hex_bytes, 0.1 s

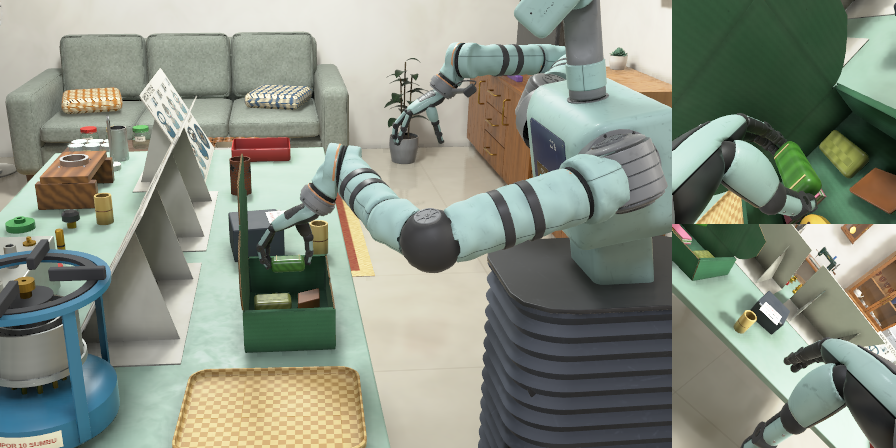R 187 465 1765, 0 100 0, -100 0 -7, 81, tips 13 -10 103, 18 89 104, 3 90 105. L -88 570 1324, 0 100 0, 100 0 7, 56, tips 13 -6 104, 18 -74 105, 3 -75 106. Base. Camera 1468, 0 35 94, 100 0 0

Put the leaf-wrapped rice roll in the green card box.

7FB8018038008008000008008008008008008008008008007FB7F987E8008008007E68008008008027F2802800800800800800800
